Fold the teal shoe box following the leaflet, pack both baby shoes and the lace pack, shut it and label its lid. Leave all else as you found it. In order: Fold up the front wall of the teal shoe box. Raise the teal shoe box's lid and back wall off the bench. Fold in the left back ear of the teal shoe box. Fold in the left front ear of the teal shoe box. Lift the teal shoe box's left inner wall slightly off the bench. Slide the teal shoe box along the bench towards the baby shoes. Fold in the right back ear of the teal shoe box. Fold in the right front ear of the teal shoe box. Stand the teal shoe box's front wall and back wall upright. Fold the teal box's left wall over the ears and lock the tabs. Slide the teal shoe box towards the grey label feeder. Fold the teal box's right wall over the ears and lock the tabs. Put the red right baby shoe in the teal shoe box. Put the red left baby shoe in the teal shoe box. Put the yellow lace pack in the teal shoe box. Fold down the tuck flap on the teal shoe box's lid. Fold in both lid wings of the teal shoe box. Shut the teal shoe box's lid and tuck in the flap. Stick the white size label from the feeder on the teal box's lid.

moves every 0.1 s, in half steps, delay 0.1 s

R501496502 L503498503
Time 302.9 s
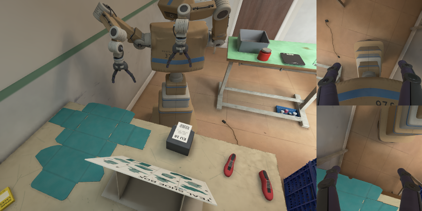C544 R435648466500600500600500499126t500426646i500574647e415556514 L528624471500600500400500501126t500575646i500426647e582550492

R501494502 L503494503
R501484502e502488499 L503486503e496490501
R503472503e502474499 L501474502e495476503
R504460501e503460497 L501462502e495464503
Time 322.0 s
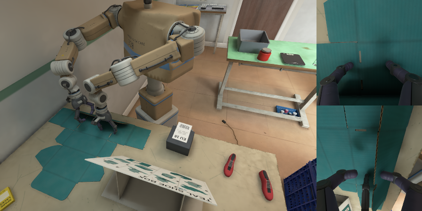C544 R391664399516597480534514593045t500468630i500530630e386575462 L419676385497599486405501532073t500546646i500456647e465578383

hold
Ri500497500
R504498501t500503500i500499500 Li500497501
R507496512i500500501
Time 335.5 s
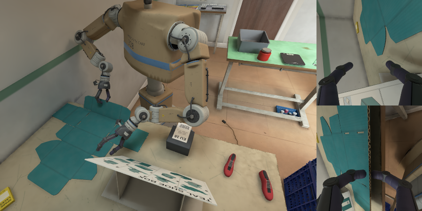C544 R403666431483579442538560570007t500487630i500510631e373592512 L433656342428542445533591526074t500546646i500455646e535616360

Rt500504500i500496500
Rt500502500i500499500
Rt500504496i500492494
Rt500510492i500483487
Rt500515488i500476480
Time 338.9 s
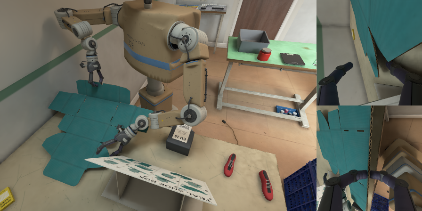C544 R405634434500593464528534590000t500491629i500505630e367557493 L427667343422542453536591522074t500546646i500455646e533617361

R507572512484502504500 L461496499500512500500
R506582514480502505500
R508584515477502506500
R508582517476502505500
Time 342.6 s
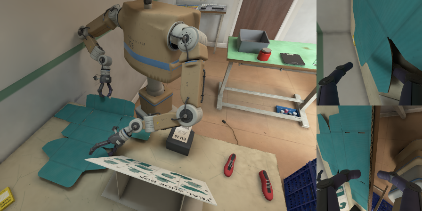C544 R407660441493581442528558577032t500475630i500524631e372589524 L420667343419542458537591519074t500546646i500455646e528616359

R483468451524538474500
R475482430524552461500
R475484422523556457500
R479498423517556455500 Lt500499501
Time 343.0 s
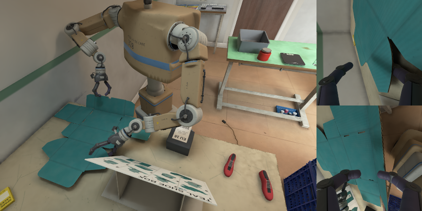C544 R405654433498589454554540574032t500475630i500524631e368577500 L420667342419542458537591519074t500546646i500455646e528616359

R480524419507560454500
R482550420498560456500
R482564420491560458500
R485554437491548468500
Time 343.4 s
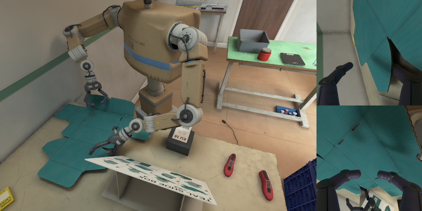C544 R401658416510591460588511547032t500475630i500524631e370580491 L421667342419542458537591519074t500545647i500455646e528616359

R492530471494526486500
R498506493 Lt500500499
hold
hold
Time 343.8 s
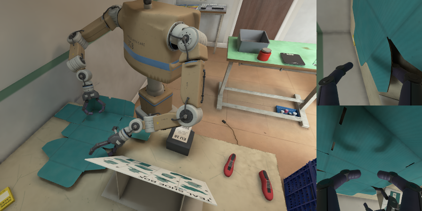C544 R399665408513588454596500527032t500475630i500524631e373587490 L421667342419542458537591519074t500545647i500455646e528616359

hold
R501526498498500499500
R499552496e514522489
R500558494e517526484
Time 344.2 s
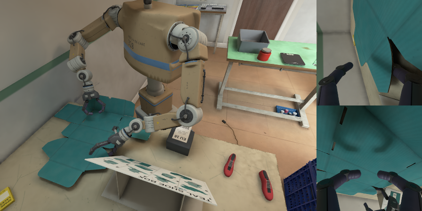C544 R399667407513588453596500527032t500475630i500524631e374588490 L421667342419542458537591519074t500546646i500455646e528616359

R498546491
R499538496 L499498502
R500528500 L496498505
R501520502 L484498512498502501500
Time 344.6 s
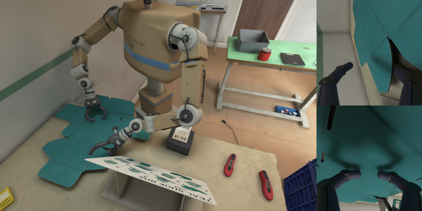C544 R399678406513587453596500527032t500475630i500524631e377593487 L420667342419542458537591519074t500546646i500455646e528616359

R501514502 L473496521495504503500
R501510502 L469496526485506508500
Rt500500501 L478494527475510514500
Rt500500502i500501502 L494478529463518520500t500499501
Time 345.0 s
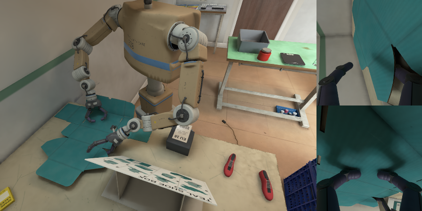C544 R399681405513587453596500527031t500476629i500523629e378594487 L416667346417538459535592514075t500546646i500455646e524618362

L509458534448526527500
L519442543437532530500
Rt500499503i500501503 L523434550429538529500e504500499
L527434558422546523500t500496500e507484477
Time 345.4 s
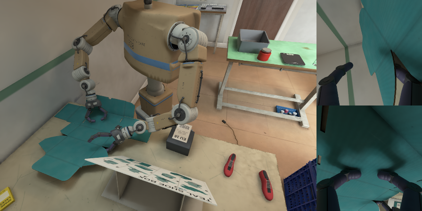C544 R398681405513587453596500527031t500476629i500524629e378594487 L416660352407510466519596477076t500548646i500455646e525621366

L531438565416552515500e511466455
Ri500501503 L531448572415552505500t500495500e515448436
L530456575418546495500e512430424
Rt500498503 L531468580418536487500t500495499
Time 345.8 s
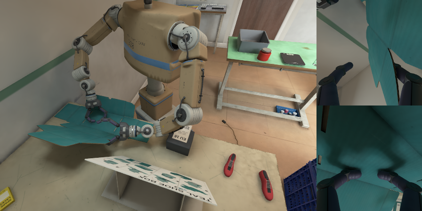C544 R398680405513587453596500527031t500476629i500524630e378594487 L422648366401489500493568427076t500548646i500455646e527614358

Ri500501503 L531476586417528484500
Ri500501504 L530488590418520482500t500495499
L529500592416512482500t500496500
L528514589418506487500
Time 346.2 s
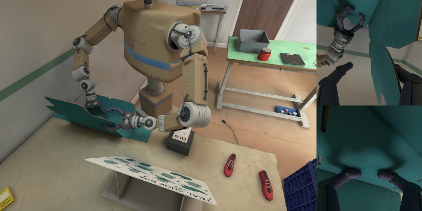C544 R398680405513587453596500527031t500476630i500524630e378594487 L428644383403507521480520404073t500545646i500455646e529601346

Rt500498503 L525522584425502493500e494538527
L522530575430500496500
L519534564438496497500t500499500
Rt500497503 L513524541461496499500t500500501
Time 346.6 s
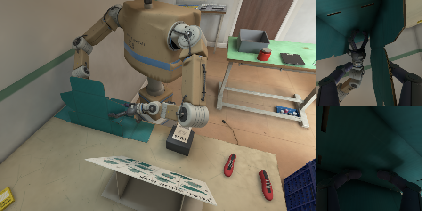C544 R399680406513587453596500527031t500476630i500524630e378594487 L434648399404523515478470407071t500543646i500455646e528606350

Ri500502503 L503506511490498499500t500501500
L489480468529502500500
L478462433562504501500t500502500
Ri500503503 L472458409586502506500
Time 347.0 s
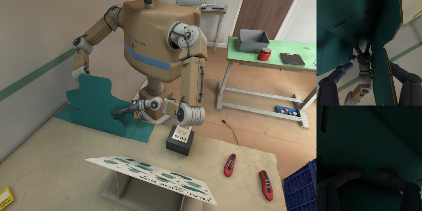C544 R399680406513587453596500527031t500476630i500523631e378594487 L434650402404525512479461410072t500544646i500455646e527609353

L469468399595498511500e514464473
L468486395599492516500t500501500e505506504
L467500399598486520500e494546534
L467516405596474520500
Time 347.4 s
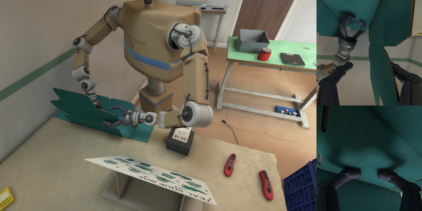C544 R398680406513587453596500527031t500476630i500524630e378594487 L428644383403507521480520404073t500545646i500455646e530602346

Ri500503503 L468526416591462516500
Rt500496502 L473534430581454507500
L482536441571450498500
Ri500504503 L513524450555448491500
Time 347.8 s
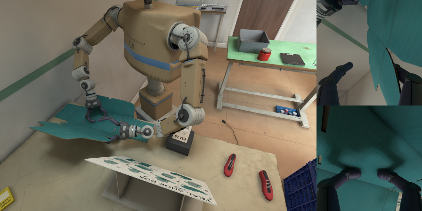C544 R399680406513587453596500527031t500476630i500524630e378594487 L421648364401489498494573432074t500546646i500455646e528616359

L547514460537450486500
L576514468531454480500
Rt500496503 L580516477526462476500e550492494
L556510487518476482500
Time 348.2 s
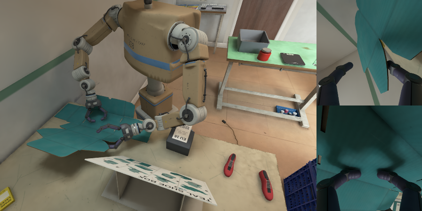C544 R399680406513587453596500527031t500476630i500523630e378594487 L428653354407504464519589459074t500546646i500455646e534619364

L522502496507490492500
Ri500505504
L499498502
hold
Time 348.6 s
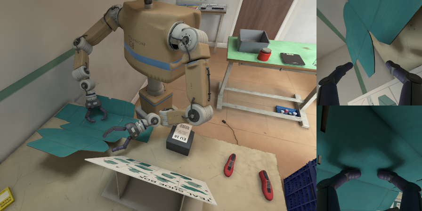C544 R399680406513587453596500527031t500476630i500523630e378594487 L436655352412515455531590469074t500546646i500455646e539618363

hold
L499498502
Ri500506504 L498498501
hold
Rt500496504
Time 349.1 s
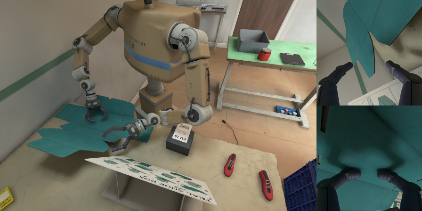C544 R399680406513587453596500527031t500476630i500523630e378594487 L435655352412515455531590469074t500546646i500455646e538618363

hold
hold
L509510513484520485500
L517522526465540469500
L523528534457552460500
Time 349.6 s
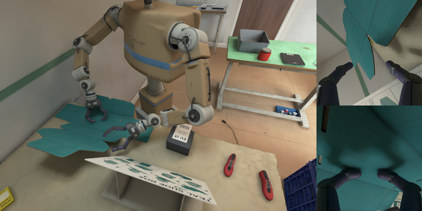C544 R398680406513587453596500527031t500476630i500524630e378594487 L436657354410517461534585460074t500546646i500455646e539617361

Rt500495504i500506505 L523528536455554460500
L521528535457554460500
L519530535455554460500
Rt500494503 L518528537456554458500e490442455
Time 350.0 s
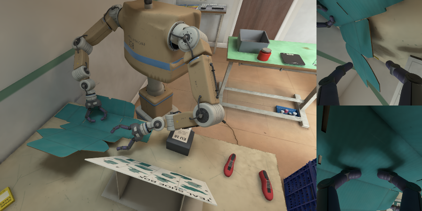C544 R398680406513587453596500527031t500476630i500524631e378594487 L440663361407535487532558425074t500546646i500455646e544607351

L518528539456554458500e481444459
Ri500507504 L518528537458554459500
L518528539456554458500
L518528539456554458500
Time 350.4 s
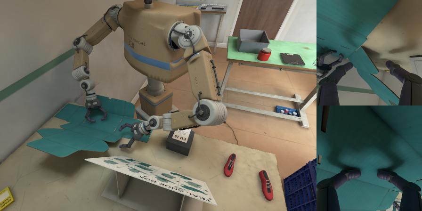C544 R399680406513587453596500527031t500476630i500523631e378594487 L444670369419559505511524403074t500546646i500455646e541596344

L512524537459550461500
L491516531472534473500
L466506525
Ri500508504 L455500524
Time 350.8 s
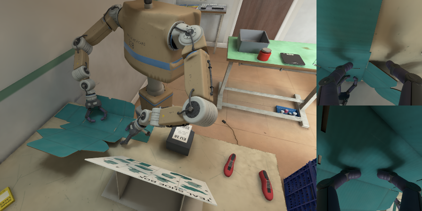C544 R399680406513587453596500527031t500476630i500523630e378594487 L445676376436576509486500401074t500546646i500455646e531591340

L462494524e453504505
L480480527500502500500
L494466534500504500500
Ri500508505 L504460543500508500500
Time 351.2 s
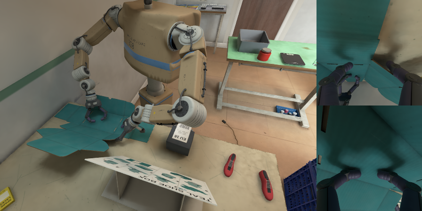C544 R399680406513587453596500527032t500476630i500524630e378594487 L439674380436576510485500401075t500546646i500455646e522592341

L504462551500512500500t500499500
L498468551500514500500
L487476546500514500500
L476484541500514500500
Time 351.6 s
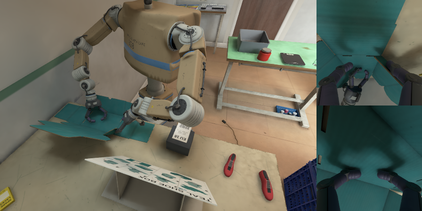C544 R399680406513587453596500527032t500476630i500524630e378594487 L439667390437576515477500403075t500547646i500455646e520591341

Ri500509505 L469492535500512500500
L463498527500510500500t500497499
L458504521500508500500
L455510512
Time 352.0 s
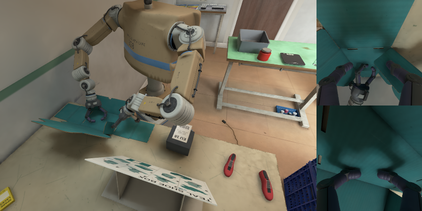C544 R399680406513587453596500527032t500476630i500524630e378594487 L432666396439576520470500405074t500546646i500455646e512591343

L457516506t500499500
L461518497
L465520492t500500501
Rt500495503 L472520490
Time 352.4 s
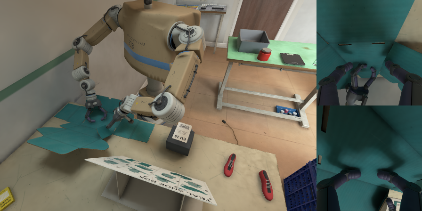C544 R398680406513587453596500527032t500476630i500524630e378594487 L423670397439577520469500405072t500544645i500455646e505592346

L480520490t500501501e482502511
L490512493
L501500498t500502500
L528480510t500502500
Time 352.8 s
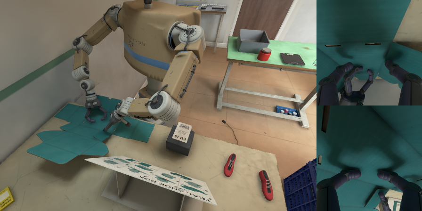C544 R398680405513587453596500527032t500476630i500524630e378594487 L419673395439576520469500405072t500544646i500455646e502593349

L556460516t500502500
Rt500495502 L575452499500496500500
L587456481498494499500t500501500
L599474483484502504500
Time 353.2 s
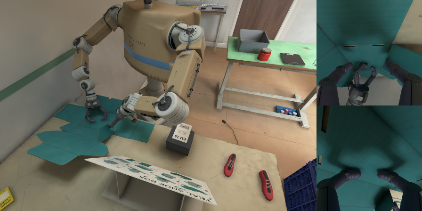C544 R398680405513587453596500527032t500475630i500524630e378594487 L431666396438577519470500404074t500546646i500455646e508591344

L604494499471512508500
Ri500509506 L595506517464516510500
L585512529462518510500t500499500
L559514542462516508500e543578544
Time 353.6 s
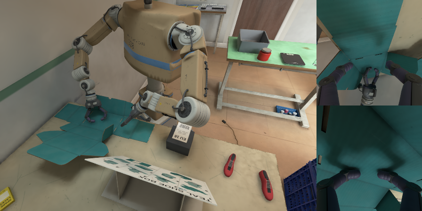C544 R398680405513587453596500527033t500474630i500524630e378594487 L450665396435576509464480409074t500546646i500455646e525593341

Rt500497502 L533516551463514506500e515600569
L518518559465514504500
Rt500498502 L506520552470510502500
L482516532
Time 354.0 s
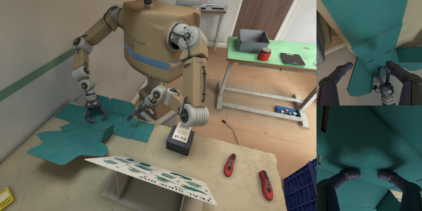C544 R398680406513587453596500527033t500474630i500524630e378594487 L457668406433575498455458421074t500545646i500455646e530611354

L460508517495498503500
Rt500499502 L451502511
L458492502498502501500
L468480487488512499500
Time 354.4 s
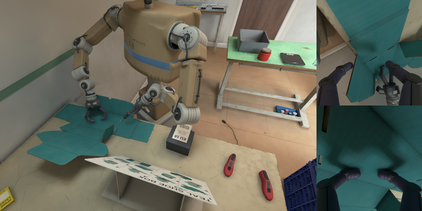C544 R398680406513587453596500527033t500475630i500524631e378594487 L449670409433574495456454423074t500545646i500455646e525618362

Rt500499501 L472470475482520499500
L468468468480524498500
L461472468488520499500
L461478470499514498500
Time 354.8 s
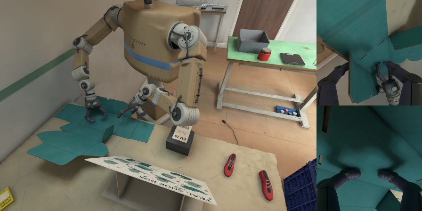C544 R398680405513587453596500527033t500475630i500525631e378594487 L442665404433574495446446436077t500545646i500452646e522612356

L461488476509508496500i500505501
L460494486514506496500i500506501
L454498493520502495500i500507501
L456506500531486494500i500507500
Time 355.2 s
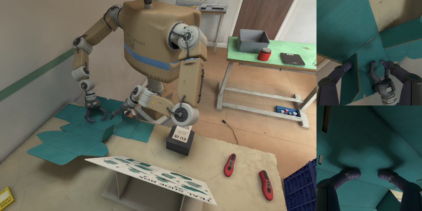C544 R398680405514587453596500527033t500475630i500525631e378594487 L434663400434575503441451436076t500545646i500452647e522610354

Ri500508505 L461514505544472492500
Rt500500501 L469522514551466490500i500506500
L474526519551468488500
Rt500500501 L480530527545474488500i500502500
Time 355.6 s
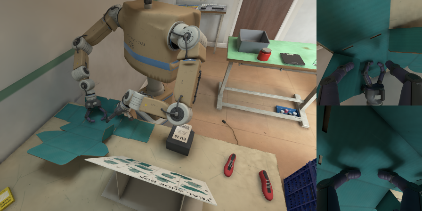C544 R398680405514587453596500527033t500475630i500525631e378594487 L426666402437577514452477415070t500545646i500458647e517612357

Rt500500501 L487530532536482490500i500499500
Rt500499500 L490524533521492494500
Rt500499500i500507505 L494516527i500496500
Rt500500499 L497508516502502499500i500495500
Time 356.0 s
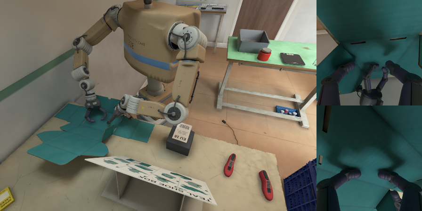C544 R398680405514587453596500527033t500475630i500525631e378594487 L423672408440577525461499408069t500545646i500460647e515615362

Rt500501500 L504494499493504502500i500495500
L516468467472512511500i500494500
L532446449447524516500
L552438457430540517500i500496500
